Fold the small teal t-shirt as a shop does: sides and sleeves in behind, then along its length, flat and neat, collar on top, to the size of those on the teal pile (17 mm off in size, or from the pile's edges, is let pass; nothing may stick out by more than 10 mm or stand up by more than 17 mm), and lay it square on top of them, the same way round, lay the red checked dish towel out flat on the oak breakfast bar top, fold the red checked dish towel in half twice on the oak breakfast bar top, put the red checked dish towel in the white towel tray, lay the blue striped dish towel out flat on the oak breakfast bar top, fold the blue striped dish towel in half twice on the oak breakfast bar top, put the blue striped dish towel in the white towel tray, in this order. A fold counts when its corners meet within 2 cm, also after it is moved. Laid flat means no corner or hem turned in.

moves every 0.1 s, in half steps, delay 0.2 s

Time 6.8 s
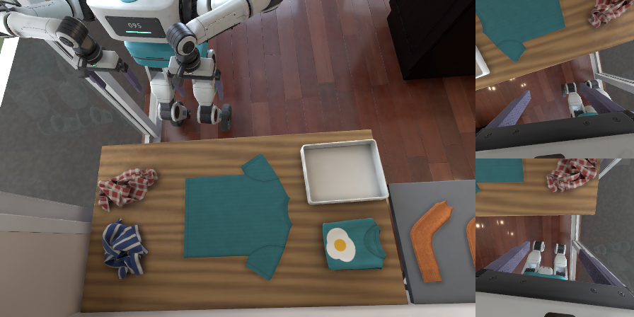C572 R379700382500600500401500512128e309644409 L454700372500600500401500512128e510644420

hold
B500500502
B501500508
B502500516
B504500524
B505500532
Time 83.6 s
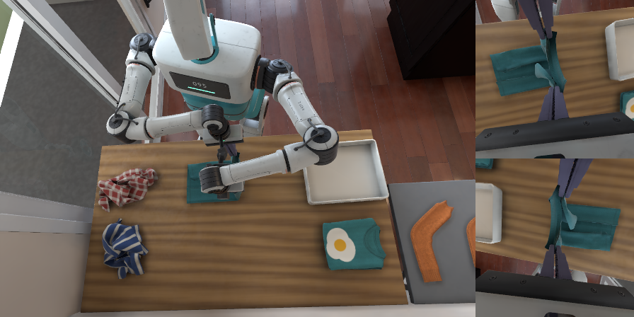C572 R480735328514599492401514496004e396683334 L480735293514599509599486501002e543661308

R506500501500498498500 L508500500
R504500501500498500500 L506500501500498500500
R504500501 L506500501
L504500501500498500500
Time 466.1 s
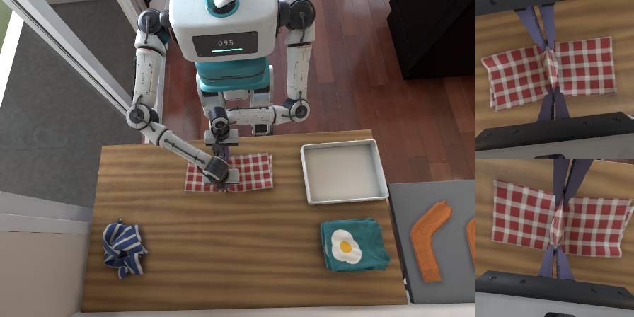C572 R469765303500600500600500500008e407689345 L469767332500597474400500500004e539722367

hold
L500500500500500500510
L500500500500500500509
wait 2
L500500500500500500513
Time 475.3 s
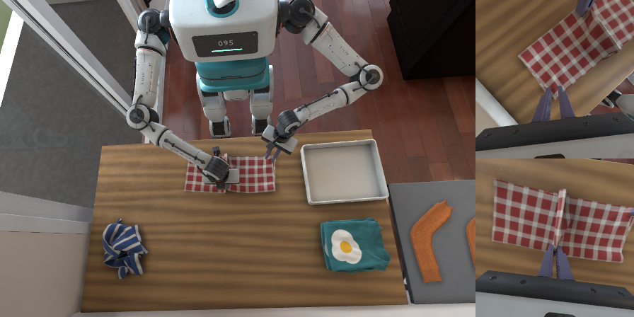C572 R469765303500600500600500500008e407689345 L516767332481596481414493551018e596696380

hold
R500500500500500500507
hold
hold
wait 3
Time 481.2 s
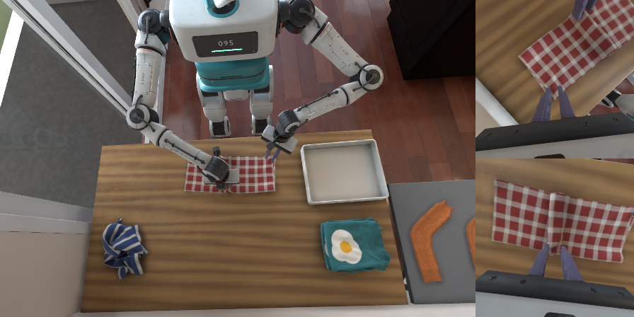C572 R469765303500600500600500500030e407689345 L516767332481596481414493551018e596697380

hold
hold
R498488500 L500496500
R493466504 L500492500
R489452505 L500488500
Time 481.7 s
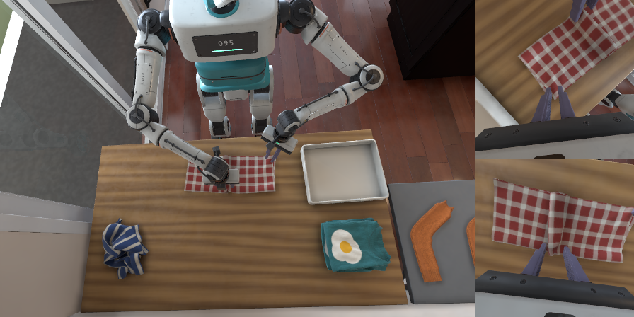C572 R469765303500600500600500500045e407689345 L516767332481596481414493551018e596696380

R487450507 L500488500
R478468513502500500489 L488494492503500497497
R458502524 L465502479508498492500
R441528531500500500479 L448506469512496489500
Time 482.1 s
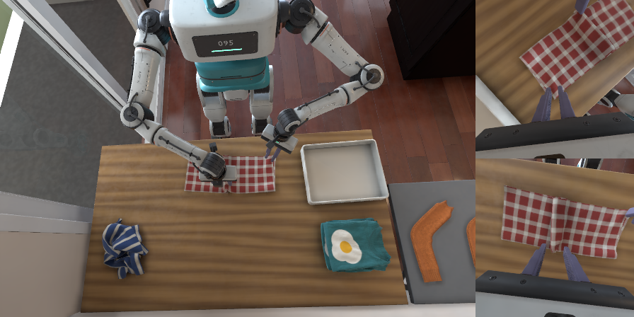C572 R467755304500600499600500500045e402685345 L516764332481596481414493551018e594696378

R438534536 L443506466511494487497
R441530538502500500490 L444506468511494487494
R440530536 L445506465512494489500
R440532534500500502493 L445506465512496489500
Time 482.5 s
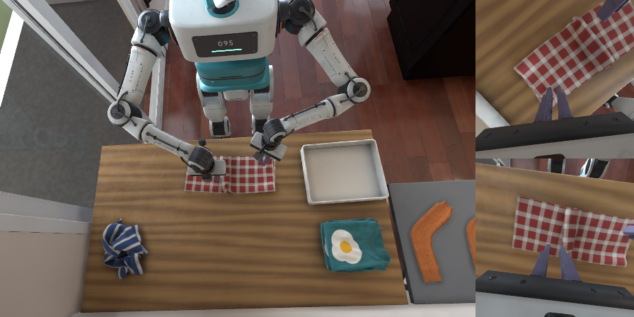C572 R456759311500600499600500500024e391687349 L506765326488599488413495548011e582698367

R442532535 L445506465511496487500
R455532526 L457512475508496490500
R478532513e484504512 L481522488503498495500
R497534503 L500532498500500500503
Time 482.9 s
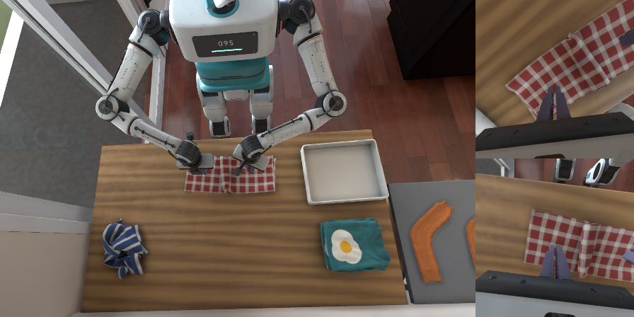C572 R443766319500600499600500501005e378690356 L494767319498600498411499545007e561698356

R504532499 L504536499498500502503
R495526507502506500500 L503528493498506500503
R485512518500518498500 L504512483500516498503
R480504529500526500497 L507502476497524497497e494484491
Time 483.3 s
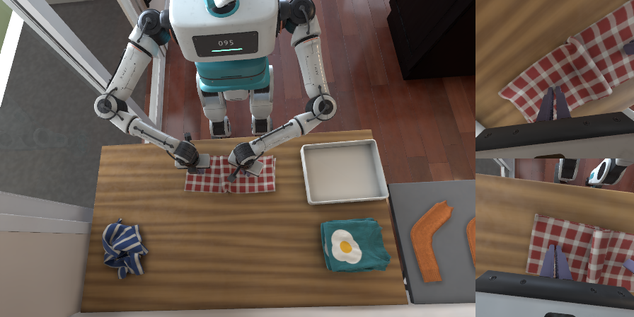C572 R440773320499600500600501500005e377692357 L491773317500600500410500544007e556700355

R479504533500528502500 L508502474497528497496
R484504536500528502500 L508500474497528497500
R486504540502528500509 L508500474497526497507
R489504543502528500500 L508500472495526497500
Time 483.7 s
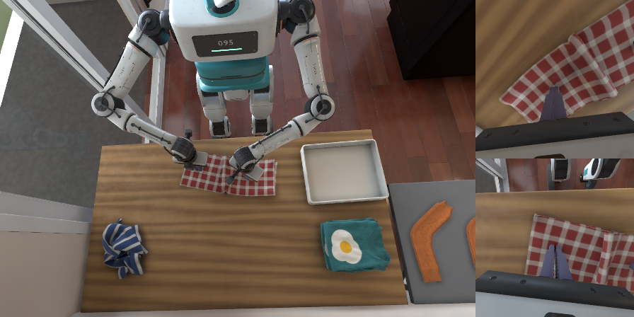C572 R437774325500600499599500484005e372693361 L492774313501600498419502558000e554698354

R495504544502528500500 L506500472495528497500
R502504545502528502500 L506500472497528497500
R510504543502526502500 L506502470497526497500
R519504541502526500500 L502502471495526497500
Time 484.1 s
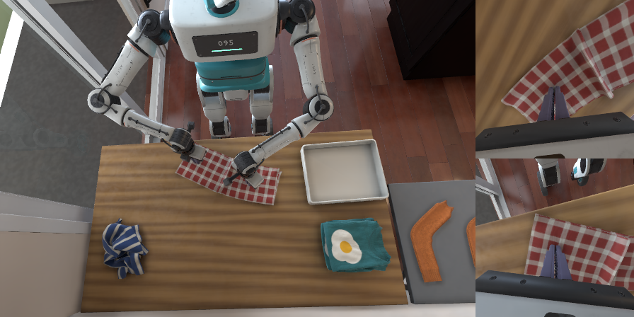C572 R435774335500600499592499461003e367695366 L494774306503600495435506576004e552696352

R528504535502528500500 L500500471495528497500
R535504529500528500500 L498500472496528499500
R539504526500528500500 L496502472496526499500
R541504526502528500500 L494500475496526499500
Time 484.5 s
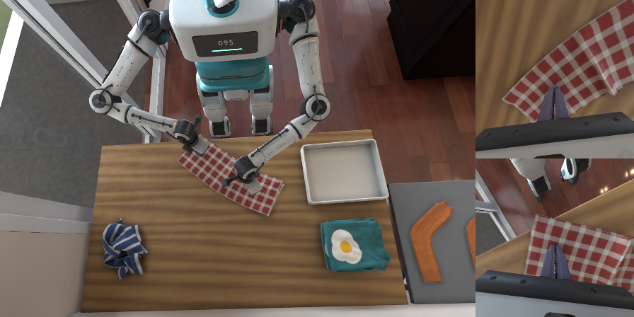C572 R440774343500600500582500443003e370698365 L494774300504600492452509587004e549695352

R542504523502528500500 L492500475496526499500
R544504521502528500500 L490500475496526499500
R545504519500528500500 L488500476496528499500
R545504517500528500500 L488500476496528499500
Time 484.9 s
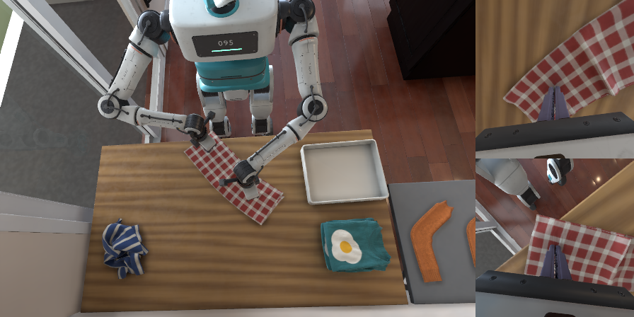C572 R449774348500600500568500427003e376702362 L493774294503599489471512595004e546694351

R544504515502528500500e540514485 L487500478496526499500
R544504513502528500500 L487500478494526499500
R545504510500526500500 L485500479494526499500
R547504508500526500500 L483500481496526501500
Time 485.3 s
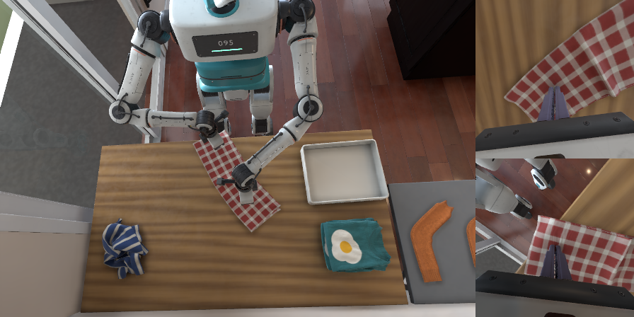C572 R457774351500600500553500415003e383705360 L491774290501599486489514598004e543694350

R546504506500528500500 L482500484496528501500
R546504504500528500500 L480500484496528501500
R546504502500528498500 L479500486496526501500
R535504500500522498500 L483500489496520501500
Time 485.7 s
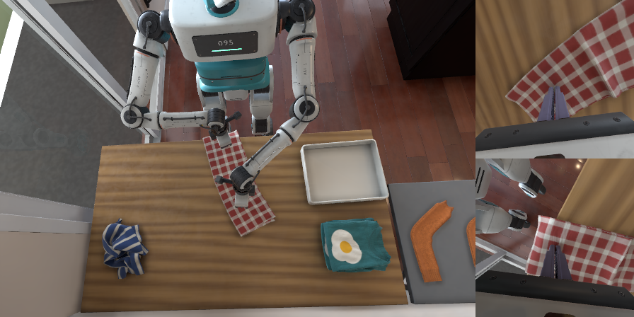C572 R467774352499600500535500406003e392709357 L487774286498598482510518598004e540693350

R516504500
L498502498
hold
hold
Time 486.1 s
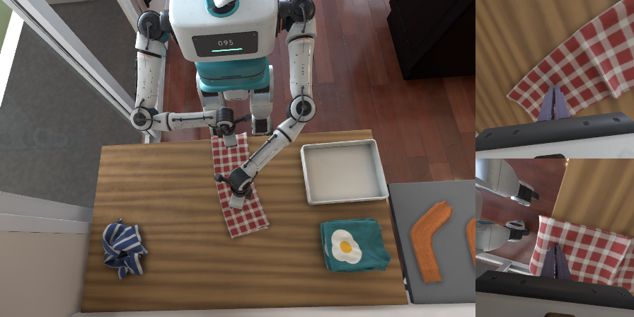C572 R474774352500600500521500402003e399711356 L484774284495598481524520595004e538693350

R520504500500512500500 L491500496498512500500
R534500498500522500500 L482496492496522501500
R526480498502516500500 L487476495498516500500e499484494
R510456498 L498454498e510468490
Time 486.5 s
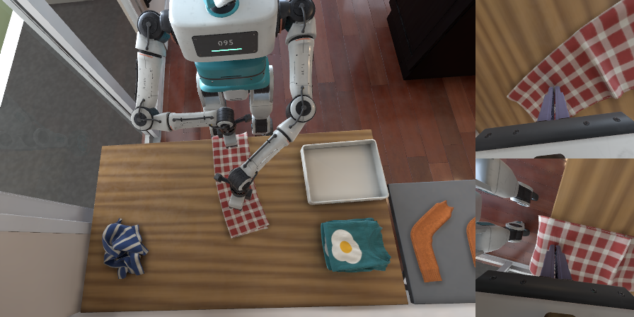C572 R476774352500600500515500401003e403712356 L482773283494598480530521593004e537693350

R502444500 L502444500e515470493
R500448500e502468481 L500448500e513476495
R500468500e500474484 L500468500
hold
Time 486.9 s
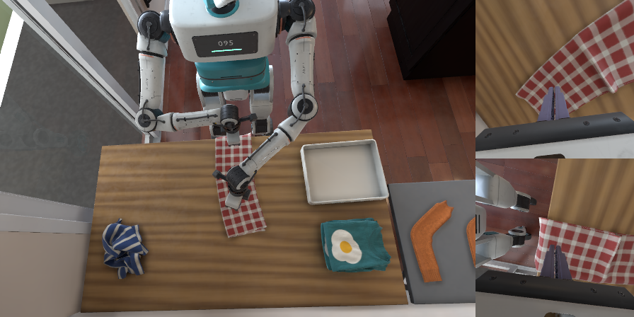C572 R479766352500600500510500401004e404710354 L481765283493598480534521591004e539688349

hold
hold
hold
B495500500
B483500500
